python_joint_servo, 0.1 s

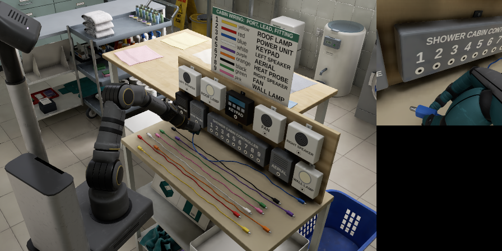R joints -25 34 -22 102 133 -17 -46, 606 14 81, 45 30 -84, 37 -92 -13, 1, tips 14 30 104, 14 49 105, 5 38 53. Torso joints 575. Base. Camera -546 -762 1054, 68 48 -56, 57 -82 -1
arm.servo_j([-0.437, 0.600, -0.377, 1.776, 2.319, -0.305, -0.809])
arm.gripper.move(0.001)
arm.move_thumb(0.014, 0.030, 0.104)
arm.move_index(0.014, 0.049, 0.105)
arm.move_middle(0.005, 0.038, 0.053)
torso.move(0.575)
base.move(0.000, 0.000, 0.000)

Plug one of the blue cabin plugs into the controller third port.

arm.servo_j([-0.603, 0.691, -0.579, 1.769, 2.286, -0.450, -0.462])
arm.gripper.move(0.000)
arm.move_thumb(0.015, 0.040, 0.101)
arm.move_index(0.015, 0.039, 0.102)
